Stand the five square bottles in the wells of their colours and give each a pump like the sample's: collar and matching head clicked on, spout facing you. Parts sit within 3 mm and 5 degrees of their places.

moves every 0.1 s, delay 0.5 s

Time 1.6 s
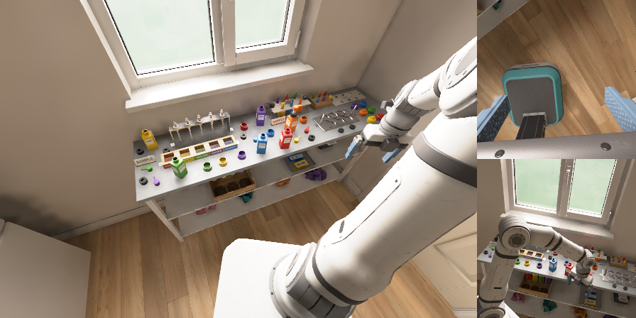C551 R607624351500600500599500489110e560517288

hold
B500500503
B500500512
B500500526
R499500500 B500500542
B500500557
R499500501 B500501571
B500501584
B500502594
R499500500 B501502604
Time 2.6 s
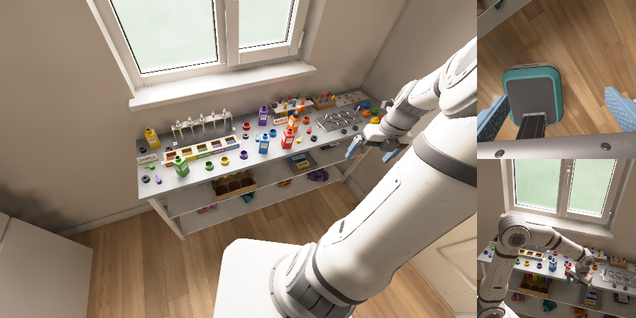C551 R607624351500600500599500489110e560517288

B501503611
R499500501500499500500 B501504615
B501505616
B501506613
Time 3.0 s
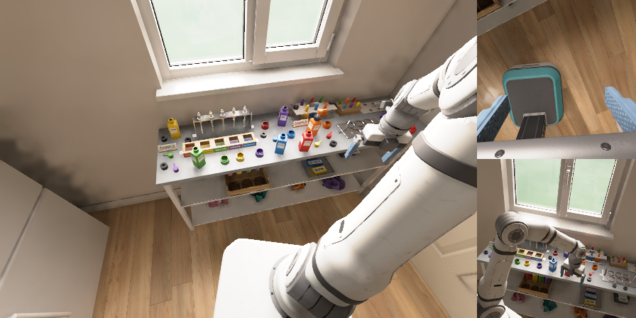C551 R607624351500600500599500489110e560517288

B502508605
B499506592
B498508582
R501499498 B499511564
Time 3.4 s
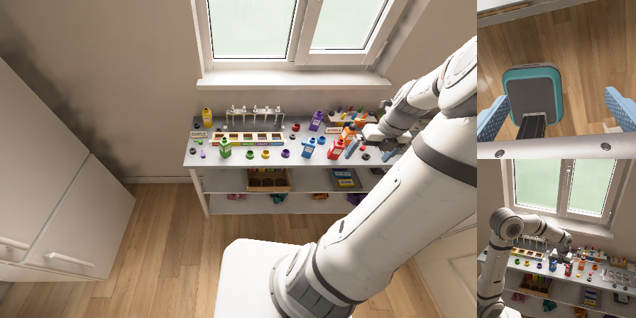C551 R607624351500600500599500489110e561517287

B498511552
R502500498500501500500 B498511540
hold
B505513515
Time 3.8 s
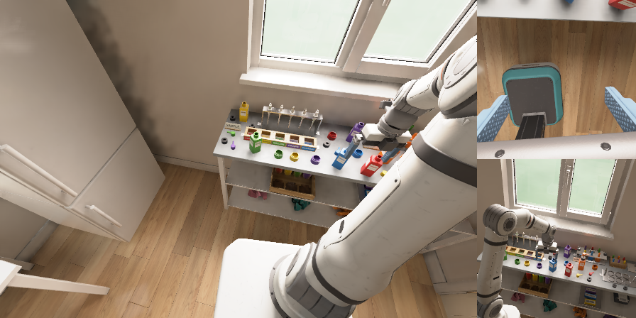C551 R606624352500600500599500489110e559517289

R501500500 B514513510
R502500499 B526513502
B535512490
B542510483
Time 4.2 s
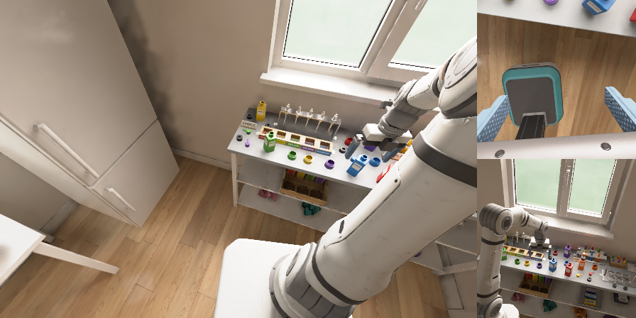C551 R607624351500600500599500489110e559517288

B546509482
B549508481
B549508481
B547507481
